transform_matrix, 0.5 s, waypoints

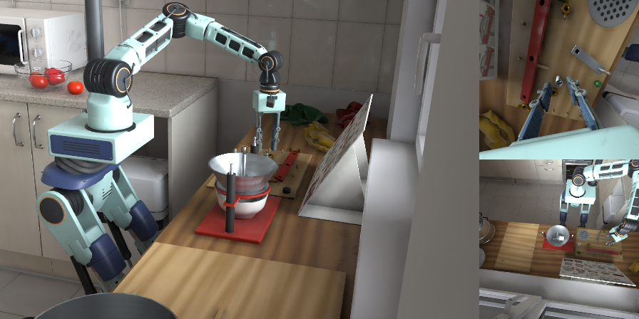R 449 300 71, 0 0 -100, -86 -51 0, 38. Base. Camera 793 -1444 663, -23 91 -34, 97 26 3
matrix: 0.509 -0.861 0.003 0.449 -0.861 -0.509 -0.002 0.300 0.003 -0.002 -1.000 0.071; gripper: 0.038
base: 0.000 0.000 0.000

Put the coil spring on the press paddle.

matrix: 0.508 -0.861 0.004 0.449 -0.861 -0.508 -0.001 0.300 0.003 -0.003 -1.000 0.049; gripper: 0.037
